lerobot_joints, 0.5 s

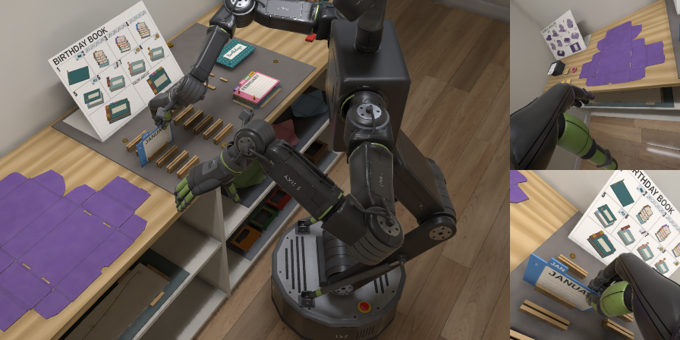R joints 99 10 -117 80 -119 80 -67, 599 -72 903, 9 -6 -99, 82 -56 11, 0, tips 15 40 124, 22 52 126, 4 53 125, -12 53 122, -28 49 109. L joints 90 88 -60 119 85 -84 31, 403 391 1098, 0 -1 -100, -100 0 0, 96, tips 15 12 123, 21 -106 124, 4 -106 125, -13 -107 122, -28 -104 102. Torso joints 396. Base. Camera 274 1145 1990, 2 -69 -73, -100 -2 -2
{"right_j1.pos": 99.3, "right_j2.pos": 9.7, "right_j3.pos": -116.9, "right_j4.pos": 80.1, "right_j5.pos": -119.1, "right_j6.pos": 79.5, "right_j7.pos": -67.5, "right_grip.pos": 0, "right_thumb_x.pos": 15.4, "right_thumb_y.pos": 40.5, "right_thumb_z.pos": 123.5, "right_index_x.pos": 21.6, "right_index_y.pos": 51.8, "right_index_z.pos": 126.0, "right_middle_x.pos": 4.1, "right_middle_y.pos": 52.9, "right_middle_z.pos": 124.9, "right_ring_x.pos": -12.2, "right_ring_y.pos": 53.5, "right_ring_z.pos": 121.6, "right_little_x.pos": -28.0, "right_little_y.pos": 48.9, "right_little_z.pos": 109.3, "left_j1.pos": 89.7, "left_j2.pos": 88.2, "left_j3.pos": -60.3, "left_j4.pos": 118.9, "left_j5.pos": 85.3, "left_j6.pos": -83.8, "left_j7.pos": 31.0, "left_grip.pos": 100, "left_thumb_x.pos": 15.1, "left_thumb_y.pos": 12.0, "left_thumb_z.pos": 123.1, "left_index_x.pos": 21.1, "left_index_y.pos": -105.7, "left_index_z.pos": 124.2, "left_middle_x.pos": 4.0, "left_middle_y.pos": -106.2, "left_middle_z.pos": 125.3, "left_ring_x.pos": -12.5, "left_ring_y.pos": -106.9, "left_ring_z.pos": 121.5, "left_little_x.pos": -28.1, "left_little_y.pos": -104.4, "left_little_z.pos": 102.2, "t1.pos": 395.6, "forward.pos": 0.0, "left.pos": 0.0, "turn_left.pos": 0.0}

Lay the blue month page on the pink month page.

{"right_j1.pos": 105.5, "right_j2.pos": 23.9, "right_j3.pos": -112.3, "right_j4.pos": 91.4, "right_j5.pos": -109.9, "right_j6.pos": 76.4, "right_j7.pos": -80.9, "right_grip.pos": 0, "right_thumb_x.pos": 19.2, "right_thumb_y.pos": 70.8, "right_thumb_z.pos": 107.7, "right_index_x.pos": 19.4, "right_index_y.pos": 31.4, "right_index_z.pos": 115.9, "right_middle_x.pos": 4.3, "right_middle_y.pos": 43.4, "right_middle_z.pos": 120.3, "right_ring_x.pos": -11.7, "right_ring_y.pos": 48.6, "right_ring_z.pos": 119.7, "right_little_x.pos": -27.8, "right_little_y.pos": 48.5, "right_little_z.pos": 109.2, "left_j1.pos": 89.7, "left_j2.pos": 88.0, "left_j3.pos": -60.2, "left_j4.pos": 119.0, "left_j5.pos": 85.2, "left_j6.pos": -83.9, "left_j7.pos": 31.2, "left_grip.pos": 100, "left_thumb_x.pos": 15.1, "left_thumb_y.pos": 12.0, "left_thumb_z.pos": 123.1, "left_index_x.pos": 21.1, "left_index_y.pos": -105.7, "left_index_z.pos": 124.2, "left_middle_x.pos": 4.0, "left_middle_y.pos": -106.2, "left_middle_z.pos": 125.3, "left_ring_x.pos": -12.5, "left_ring_y.pos": -106.9, "left_ring_z.pos": 121.5, "left_little_x.pos": -28.1, "left_little_y.pos": -104.4, "left_little_z.pos": 102.2, "t1.pos": 395.7, "forward.pos": 0.0, "left.pos": 0.2, "turn_left.pos": 0.0}
